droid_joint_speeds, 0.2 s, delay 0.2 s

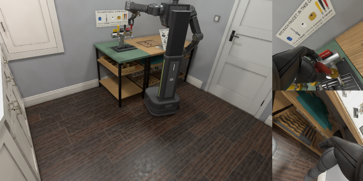R joints -39 13 0 83 0 -11 0, 163 -299 660, -7 -19 -98, 99 13 -10, 81, tips 13 -10 103, 18 89 104, 3 90 105, -11 90 102, -24 88 86. L joints 99 58 -113 100 53 -67 87, 576 342 1083, 0 0 -100, -84 -54 0, 36, tips 13 -15 104, 20 -64 105, 5 -64 105, -9 -33 55, -18 -33 50. Torso joints 865. Base. Camera -1683 953 1515, 80 -26 -55, -28 -96 5

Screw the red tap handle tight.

[0.00, 0.00, 0.00, 0.00, 0.00, 0.00, 0.00, 0.00, 0.000, 0.000, 0.000, 0.000, 0.000, 0.000, 0.000, 0.000, 0.000, 0.000, 0.000, 0.000, 0.000, 0.000, 0.000, 0.01, 0.03, 0.00, 0.05, -0.01, -0.02, 0.01, 0.67, 0.000, -0.013, 0.000, 0.000, 0.013, 0.000, 0.000, 0.013, 0.000, 0.000, 0.000, 0.000, 0.000, 0.000, 0.000, 0.000, 0.000, 0.000, 0.00]
